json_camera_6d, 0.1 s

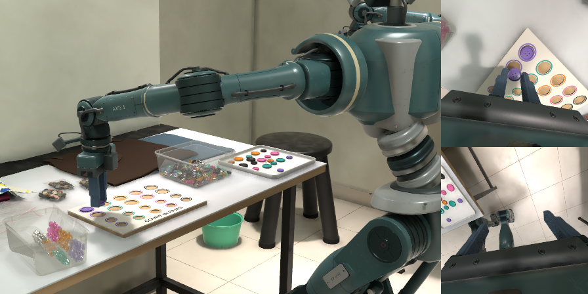R 416 -203 2024, -1 96 28, 78 -17 60, 110. L -280 120 1519, -1 96 29, 24 -28 93, 26. Base. Camera 602, 1 -96 -29
{"right": {"position": [0.416, -0.203, 2.024], "rotation": [-0.621, -0.230, 0.749, 0.784, -0.168, 0.598], "gripper": 0.110}, "left": {"position": [-0.280, 0.120, 1.519], "rotation": [-0.970, -0.080, 0.231, 0.244, -0.282, 0.928], "gripper": 0.026}, "base": [0.000, 0.000, 0.000]}

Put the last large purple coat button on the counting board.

{"right": {"position": [0.416, -0.203, 2.024], "rotation": [-0.621, -0.230, 0.749, 0.784, -0.168, 0.598], "gripper": 0.110}, "left": {"position": [-0.284, 0.122, 1.518], "rotation": [-0.973, -0.083, 0.217, 0.232, -0.285, 0.930], "gripper": 0.022}, "base": [0.000, 0.000, 0.000]}
